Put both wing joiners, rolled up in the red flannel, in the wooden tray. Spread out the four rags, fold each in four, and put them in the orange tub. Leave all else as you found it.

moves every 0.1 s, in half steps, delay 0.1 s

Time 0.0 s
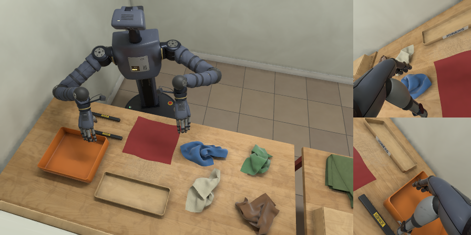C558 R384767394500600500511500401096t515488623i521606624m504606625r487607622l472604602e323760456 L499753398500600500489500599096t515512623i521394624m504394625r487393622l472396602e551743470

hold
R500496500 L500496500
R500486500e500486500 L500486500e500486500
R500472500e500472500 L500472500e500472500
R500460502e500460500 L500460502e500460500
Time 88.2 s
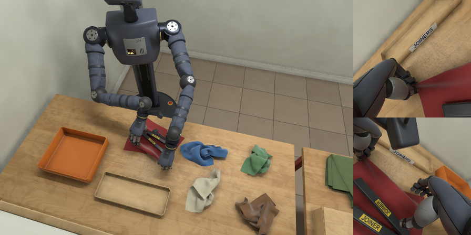C558 R447787392499600496455496411070t515505625i521590625m504590625r488591622l472593608e384755446 L478798356500600500544500590000t514463626i521449626m504450626r487453621l472451609e512737452

R546508520504514498500t500498500i500501500m500501500l500498501e552488499 L500500500500516500500
R546514516504514500500m500501500e548480496 L500500500500516500500
R541522504504510500500l500499500e540476494 L500500500500516500500
R534532497l500501500e530482497 L500500500500514500500
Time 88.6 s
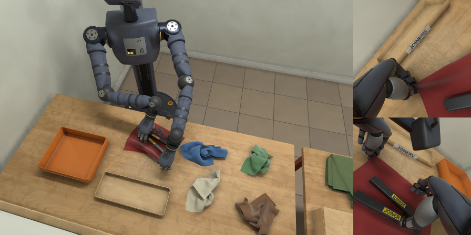C558 R457790396499600499445499416071t515504625i521590626m504590625r488591622l472591608e395753446 L478798356500600500555500584000t514463626i521449626m504450626r487453621l472451609e510736451

R520536494e516488497 L500500500500512500500
R510538495l501500500e506490495 L498500500500512500500
R504530498l501500500e500494498 L500500500500510500500
R500522500500500498500l499500500e498496498 L500498500500508500500
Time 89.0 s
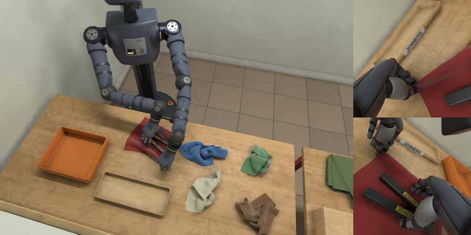C558 R461798395499600500445500417072t515503625i521590626m504590625r488591622l473592608e400749445 L478798356500600500563500578000t514463626i521449626m504450626r487453621l472451609e506736450

Rl499500500
R500504500
hold
hold
R500498502t500502500i500496500m500496500r500497500l500494501
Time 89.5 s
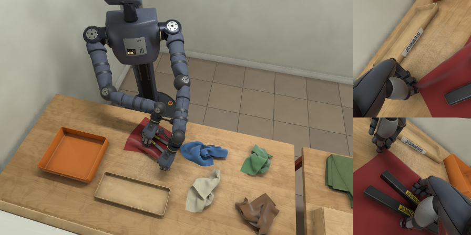C558 R461800395500600500444500417072t515503625i521590626m504590625r488591622l472592608e399749445 L478798356500600500564500576000t514463626i521449626m504450626r487453621l472451609e504735449

R502498504t500503500m500495500r500496500l500492501e499492494
R502500504i500496500m500495500r500496500l500493501e499488492 L500500500
R502500504t500503500i500495500m500495500r500496500l500495500e499488494
R502500504t500503500m500495500r500495500l500495500e501488494
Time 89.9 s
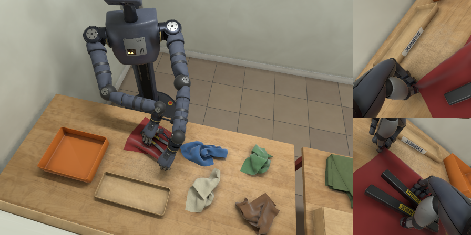C558 R462800396500600500444500417065t515506625i521586625m504585625r488587622l472584609e399748444 L478798356500600500564500576000t514463626i521449626m504450626r487453621l472451609e504735449

R503500506t500503500i500495500m500495500r500495500l500496500e501490494
Rt500503500i501500500m500495500r500495500l500495500e501490494
R502498504t500503500i500501500m500495500r500495500l500495500
R502500504t500504500m500495500r500495500l500495500e502490496 L500500500
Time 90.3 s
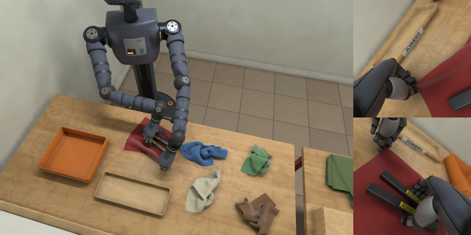C558 R462800397500600500444500417056t515509625i521582626m504579625r488581622l472577609e399745443 L478798356500600500564500576000t514463626i521449626m504450626r487453621l472451609e504735449

R505500506t500504500i500501500m500495500r500495500l500495500e501486494
R504500504t500504500m500501500r500495500l500495500e503486494
R502500504t500505500m500502500r500494500l500495500e502490496
R502500504t500505500r500494500l500495500
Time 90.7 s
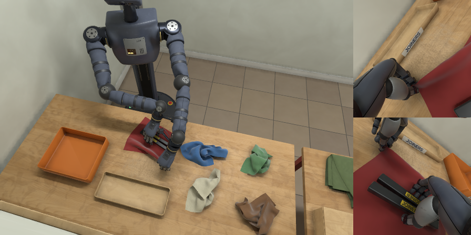C558 R463800398500600500444500417051t515514625i521584626m504576625r488574622l472571609e400743442 L478798356500600500564500576000t514463626i521449626m504450626r487453621l472451609e504735449

R503500506t500505500r500499500l500495500
Rt500505500l500495500
Rt500505500l500495500
Rt500506500l500495500
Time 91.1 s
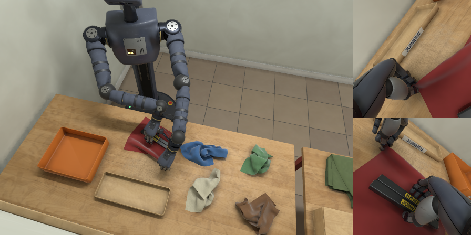C558 R463800398500600500444500417046t516520625i521584626m504578625r488573622l472565609e400743442 L478798356500600500564500577000t514463626i521449626m504450626r487453621l472451609e504735449

Rt500507499i500496500m500498500r500502500l500512500
Rt501517496i500490499m500494499r500501500l501512500
Rt502526491i499484498m500490498r500497499l501509499
Rt502526491i499486498r500495499l501501499
